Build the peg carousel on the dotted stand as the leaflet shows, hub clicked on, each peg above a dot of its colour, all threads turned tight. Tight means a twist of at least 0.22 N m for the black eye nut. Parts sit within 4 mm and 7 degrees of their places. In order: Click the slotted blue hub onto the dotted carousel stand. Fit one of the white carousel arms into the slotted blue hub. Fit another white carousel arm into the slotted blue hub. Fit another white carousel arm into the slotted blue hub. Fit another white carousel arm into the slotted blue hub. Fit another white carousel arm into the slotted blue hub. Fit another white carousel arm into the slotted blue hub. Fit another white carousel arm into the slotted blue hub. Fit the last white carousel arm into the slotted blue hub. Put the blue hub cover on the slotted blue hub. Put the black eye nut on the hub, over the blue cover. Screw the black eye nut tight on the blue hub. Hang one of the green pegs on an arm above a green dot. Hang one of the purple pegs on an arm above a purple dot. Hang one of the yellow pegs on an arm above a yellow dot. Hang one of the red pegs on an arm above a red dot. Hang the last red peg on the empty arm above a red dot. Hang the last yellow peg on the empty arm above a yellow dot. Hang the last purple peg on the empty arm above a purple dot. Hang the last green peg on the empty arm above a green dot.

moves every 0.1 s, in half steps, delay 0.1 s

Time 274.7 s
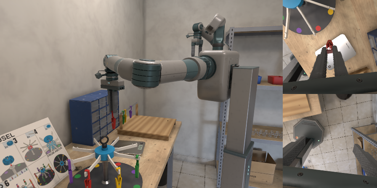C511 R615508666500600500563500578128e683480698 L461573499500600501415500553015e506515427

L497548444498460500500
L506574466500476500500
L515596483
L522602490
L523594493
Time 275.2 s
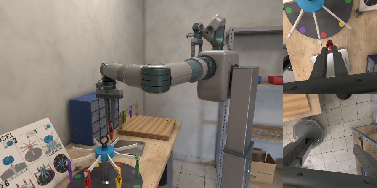C511 R615508666500600500563500578128e683480698 L460585487501600500403501526015e513518421

L519576494
L514556497
L510536498
hold
hold
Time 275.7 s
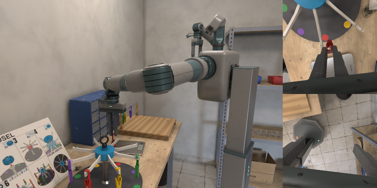C511 R615508666500600500563500578128e683480698 L463601486500600500403500526015e514518420

hold
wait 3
L503498504
hold
hold
hold
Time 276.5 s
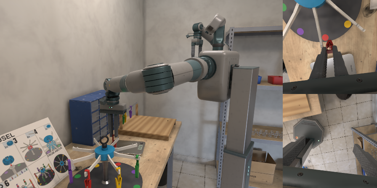C511 R615508666500600500563500578128e683480698 L463601486500600500403500526015e514518420

hold
L506498499
L509498496
L511498496
L513498495
L513498495500502500500
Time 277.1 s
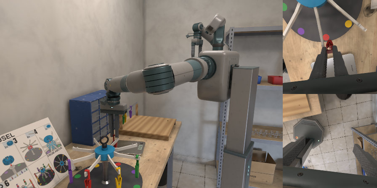C511 R615508666500600500563500578128e683480698 L464601486500600500403500526015e515518420

L515498495e507506497
L515498495e507508497
L515498495e507508497
L513498495
L513498495
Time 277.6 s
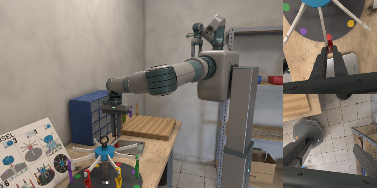C511 R615508666500600500563500578128e683480698 L467602485500600500404500527015e517519418

L512500498
L508504498
L506506499
L504508499
L502508500
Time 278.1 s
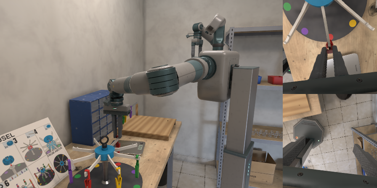C511 R615508666500600500563500578128e683480698 L468602485500600500404500527015e518519418

L502508500
L502506500
hold
hold
hold
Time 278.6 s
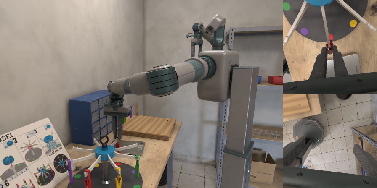C511 R615508666500600500563500578128e683480698 L468604485500600500404500527015e518519418

L502498500500502500521
hold
hold
hold
L502496500
L503480504
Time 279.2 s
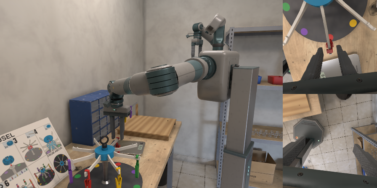C511 R615508666500600500563500578128e683480698 L468604485500600500404500528036e518519418

L502464510
L501454528
L502456551
L502466585
L501478610
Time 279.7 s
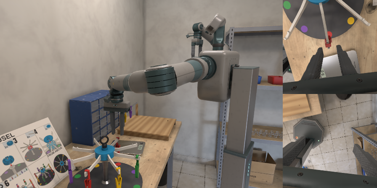C511 R615508666500600500563500578128e683480698 L468598489500600500404500528036e516519419

L501484628500502500500
L502488634500506500500
L502488636500514500500
Re498500500 L504488636500520500500e403472609
L504488636500524500500
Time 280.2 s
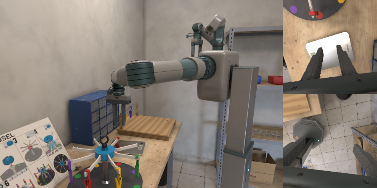C511 R615508666500600500563500578128e683480698 L468595514500600500405500531036e497515435

L502486636502526502500
L502488636502526502500
L500488636502524500500
L502488636500520500500
L502488636500518500500e445478637
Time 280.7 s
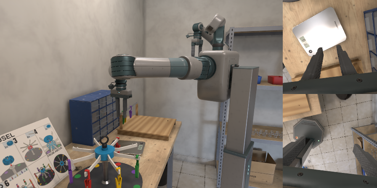C511 R615508666500600500563500578128e683480698 L468593543500600500412500547036e479510460

L502488636
L500488635502504502500
L502488634502492502500
L502488634502484502500
L500488636502476502500
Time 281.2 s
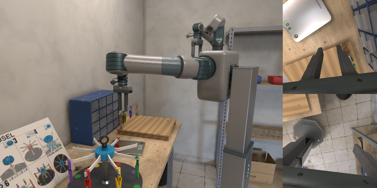C511 R615508666500600500563500578128e683480698 L467591571500600499415501553036e470506488

L502490634502472500500e492492636
L501496620502472500500
L501502602502474502500
L502516573502480502500
L501524547502486502500
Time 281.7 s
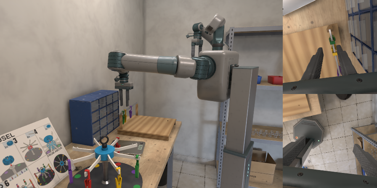C511 R615508666500600500563500578128e683480698 L467589598501600499407501536036e468505514

L500522522
hold
hold
hold
hold
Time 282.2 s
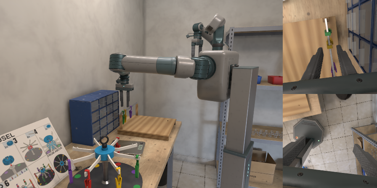C511 R615508666500600500563500578128e683480698 L467593604500600500405500530036e468508521

hold
hold
L499498496
L499500494
hold
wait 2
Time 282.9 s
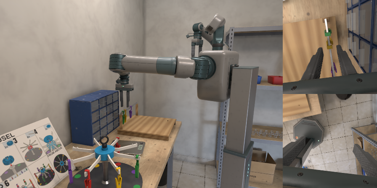C511 R615508666500600500563500578128e683480698 L467593604500600500405500530036e468508520

hold
L500520498
L500538498
L502544498
L502532498
L502518498
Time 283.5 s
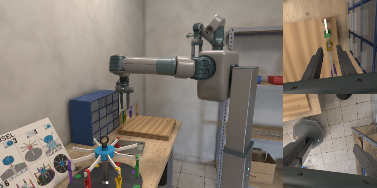C511 R615508666500600500563500578128e683480698 L467597604500600500405500530036e468510521

hold
hold
hold
hold
L502498498500500500464
hold
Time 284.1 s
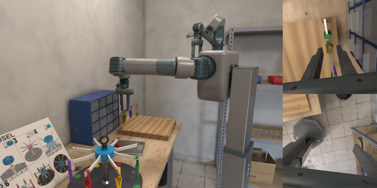C511 R615508666500600500563500578128e683480698 L467600604500600500405500530036e468512521

hold
hold
hold
L502488498
L502480498
L511478494
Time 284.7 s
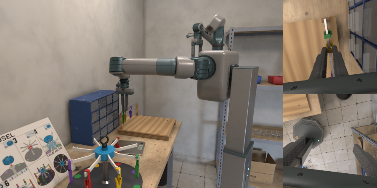C511 R615508666500600500563500578128e683480698 L467600604500600500405500530015e468512521

L522484490
L538484484e501474496
L546476483e505436505
L538446484e509412504
L522412490
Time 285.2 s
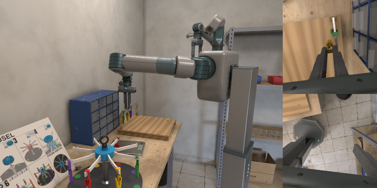C511 R615508666500600500563500578128e683480698 L473596602499600500405499530015e468507520

L508390490500502498500
L499384484
L489402463498508498500
L480426437498514500500
L469454404500526500500e502484408
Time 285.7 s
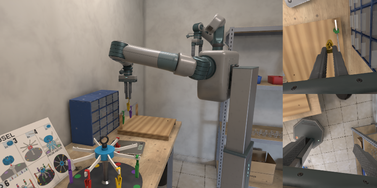C511 R615508666500600500563500578128e683480698 L474575599500600500406500533015e470492516

L461476381500538500500
L462490379500550498500
L464498391498560500500
L469500404498564500500
L471500412498566500500
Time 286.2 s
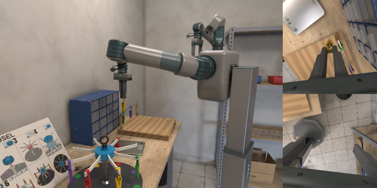C511 R615508666500600500563500578128e683480698 L466571577500600501421500561015e471492494

L470500410498566500500
L468500400500568500500e520518415
L464502389500568500500
L460502377500566500500
L459502373498566500500
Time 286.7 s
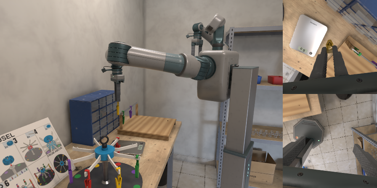C511 R615508666500600500563500578128e683480698 L459571557500600501458500591015e474496475

L459500373498566500500
L459500373498568500500
L459502373498568500500
L459502373498568500500e547528417
L459500373500566500500e547526426
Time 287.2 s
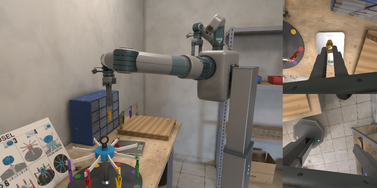C511 R615508666500600500563500578128e683480698 L450572530500600500505500600015e483503454

L459500373500566500500e548524432
L459500372500566502500e547524438
L459502373498568502500
L459500373498568502500
L459502375498568500500
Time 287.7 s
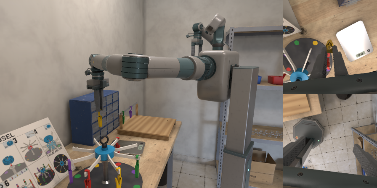C511 R615508666500600500563500578128e683480698 L441573504500600501551499586015e494509439

L459502375498566500500
L464508387498560502500
L471518402498552502500
L482536430498538502500
L492558459498524500500
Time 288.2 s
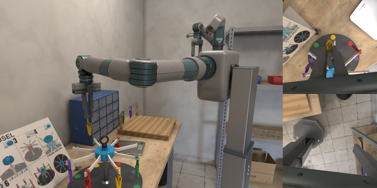C511 R615508666500600500563500578128e683480698 L433575480500600501583499556015e501513431

L506582487
L515600501
L520600508
L518588509
L516566507
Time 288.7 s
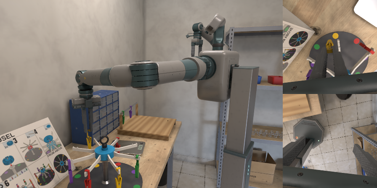C511 R615508666500600500563500578128e683480698 L433591478501600499587500550015e502516429

L511546504
L509526502
hold
hold
hold
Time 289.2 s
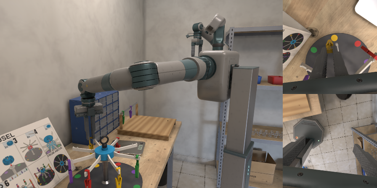C511 R615508666500600500563500578128e683480698 L435601479501600500587500550015e502516430

hold
hold
hold
L504496501
L505496503
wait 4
L506498501
L511498504
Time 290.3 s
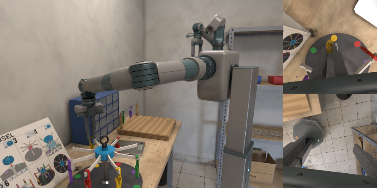C511 R615508666500600500563500578128e683480698 L435601479501600500587500550015e502516430

L515498505
L515498505
L515498505
L515498505
L517498505
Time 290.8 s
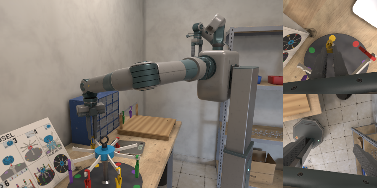C511 R615508666500600500563500578128e683480698 L437601480500600500587500550015e503517429

L515500505
L513502504
L509506502
L504508501
L502508502
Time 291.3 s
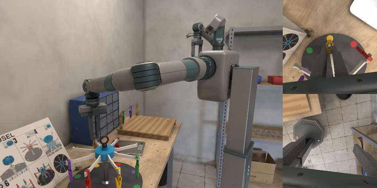C511 R615508666500600500563500578128e683480698 L440602481500600500587500550015e504517428

L502508500
L502508500500500502500
hold
hold
hold
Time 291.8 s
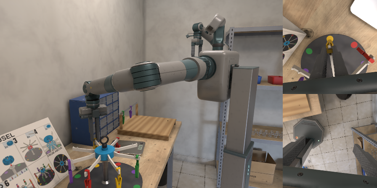C511 R615508666500600500563500578128e683480698 L440604481500600500587500550015e504517428

hold
L504498499500500500521
hold
hold
hold
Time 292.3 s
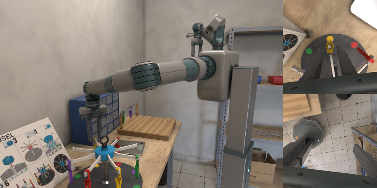C511 R615508666500600500563500578128e683480698 L440604481500600500587500550036e504517428

L503486504
L503470506
L506456519500502500500
L512454538500506500500
L519460568500512500500
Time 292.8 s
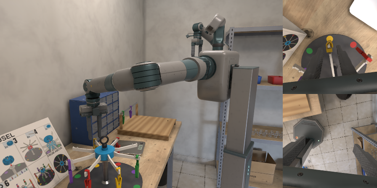C511 R615508666500600500563500578128e683480698 L440601482500600500587500550036e504517428

L527472597500516500500
L531482618500518500500e449480551
Re500496500 L534488630500520500500e439472563
L534490634500522500500
L536488634500522500500
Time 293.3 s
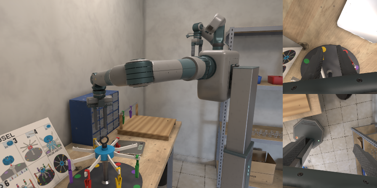C511 R615508666500600500563500578128e683480698 L445596501500600500591500540036e496514435

L536488634500522500500
L538490633502522500500e437470594
L536492634502522500500
L534490634502520500500
L534490634502520500500
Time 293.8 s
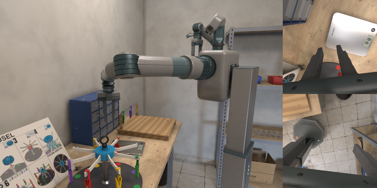C511 R615508666500600500563500578128e683480698 L451594527500600500596500527036e483508453

L536490634502522500500
L536490634500522500500e454476619
L536490634500522500500
L536490634500520500500
L536490634502522500500
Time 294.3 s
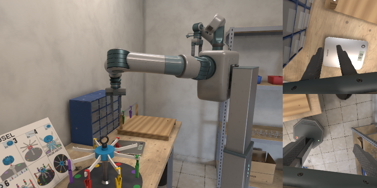C511 R615508666500600500563500578128e683480698 L458592557500600499599500510036e473503477

L536490634502522500500e478490629
L534490632502522500500e485488631
L534492632502522500500
L534492632502520500500
L536492634502520500500
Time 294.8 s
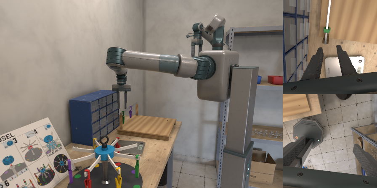C511 R615508666500600500563500578128e683480698 L464591583500600499600500496036e468500504

L536490634502522500500e512498634
L536490632500522502500
L534490632500522502500
L532492624502520502500
L530500610502518500500
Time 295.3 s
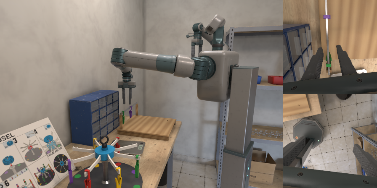C511 R615508666500600500563500578128e683480698 L472589614500600499598500479036e471500531

L523512585502514500500
L515524558502510502500
L508526531
L505518513
Le505500515
